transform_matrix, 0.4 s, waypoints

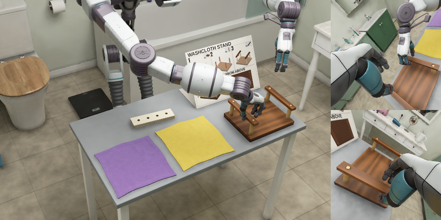R 664 407 920, -4 0 -100, -19 98 1, 43, tips 21 25 153, 33 88 155, 9 88 154. L 575 569 1121, 0 0 -100, -93 37 0, 50, tips 21 -23 153, 34 -93 155, 9 -93 154. Base. Camera 1981 -495 2221, -72 26 -64, 32 95 2
right matrix: -0.980 -0.192 -0.044 0.664 -0.192 0.981 0.003 0.407 0.042 0.011 -0.999 0.920; gripper: 0.043; thumb: 0.021 0.025 0.153; index: 0.033 0.088 0.155; middle: 0.009 0.088 0.154
left matrix: -0.374 -0.928 -0.002 0.575 -0.928 0.374 -0.002 0.569 0.002 0.001 -1.000 1.121; gripper: 0.050; thumb: 0.021 -0.023 0.153; index: 0.034 -0.093 0.155; middle: 0.009 -0.093 0.154
base: 0.000 0.000 0.000

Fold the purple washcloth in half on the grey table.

right matrix: -0.980 -0.192 -0.044 0.664 -0.192 0.981 0.003 0.407 0.042 0.011 -0.999 0.929; gripper: 0.050; thumb: 0.021 0.023 0.153; index: 0.034 0.094 0.155; middle: 0.009 0.092 0.154
